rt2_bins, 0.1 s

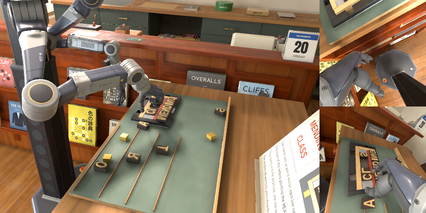R 420 -33 75, -11 10 -99, 51 86 3, 33, tips 15 14 124, 15 80 125, 7 44 74, -10 41 65, -22 39 59. L 164 126 -10, -52 -22 -82, -84 -4 54, 96, tips 15 12 123, 21 -106 124, 4 -106 125, -13 -107 122, -28 -104 102. Base. Camera 707 -953 645, -22 83 -51, 96 27 3

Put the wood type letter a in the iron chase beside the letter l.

0 128 124 128 127 125 159 168 128 128 128 128 128 128 128 128 128 128 128 128 128 128 128 128 128 128 128 128 128 0 128 128 128 128 128 128 128 128 128 128 128 128 128 128 128 128 128 128
